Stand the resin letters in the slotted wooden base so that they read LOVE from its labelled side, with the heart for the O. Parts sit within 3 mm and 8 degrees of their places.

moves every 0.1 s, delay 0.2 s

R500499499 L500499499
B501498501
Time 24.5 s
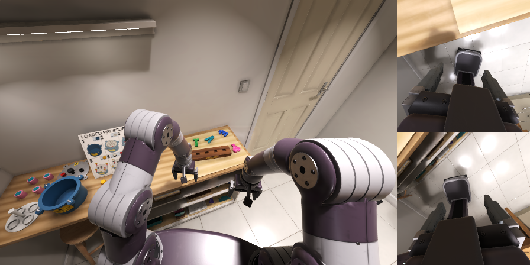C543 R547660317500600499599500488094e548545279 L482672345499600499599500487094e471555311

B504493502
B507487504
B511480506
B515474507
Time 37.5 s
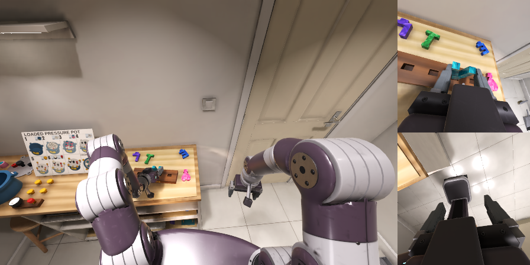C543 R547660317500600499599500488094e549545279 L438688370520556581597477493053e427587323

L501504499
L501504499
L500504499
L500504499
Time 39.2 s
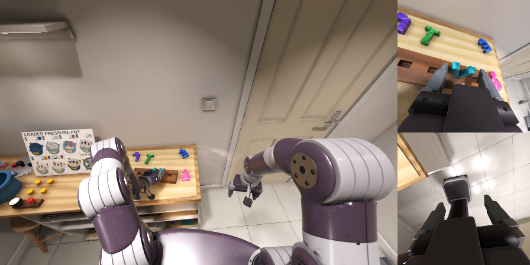C543 R547660317500600499599500488094e549545279 L438693370520556580597477493073e426591324

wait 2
L499493491
L499487483
L508479480497502502500
L520474482494506504500
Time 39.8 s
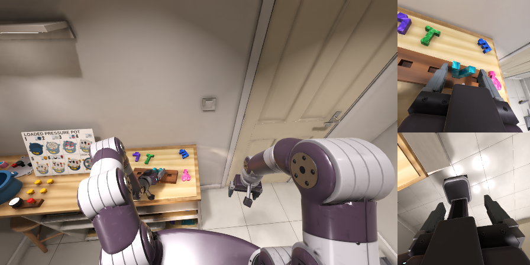C543 R547660317500600499599500488094e549545279 L438692368519556580597477493073e425590323

L535482491490511508500
L546494501487515510500
L550504508487517511500
L550511510487518511500
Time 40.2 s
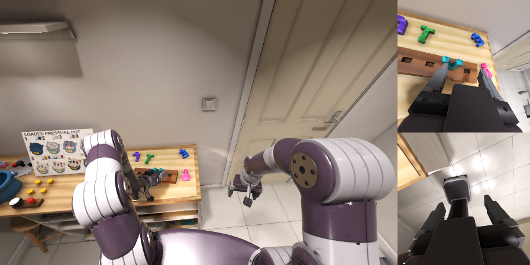C543 R547660317500600499599500488094e549545279 L446683362522564573597483486073e433577321

L548517511487516511500
L545521511489514511500
L538526510492512508500
L529529508494509506500
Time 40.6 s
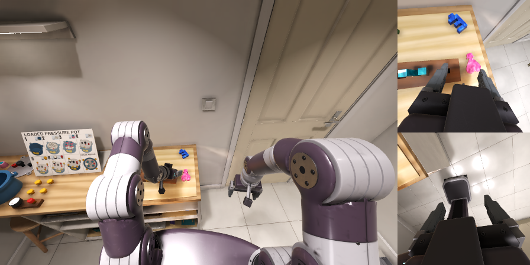C543 R547660317500600499599500488094e549545279 L467688366525581552593495464073e453573325

L517525505496505503500
L507519502
L502509500500500500500
L500502499
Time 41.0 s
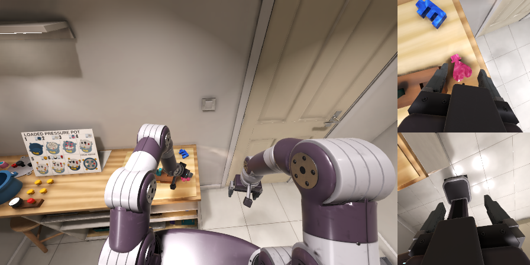C543 R547660317500600499599500488094e548545278 L480700370523589540587499451073e464582330

L499499499501500500500
hold
hold
L500506499
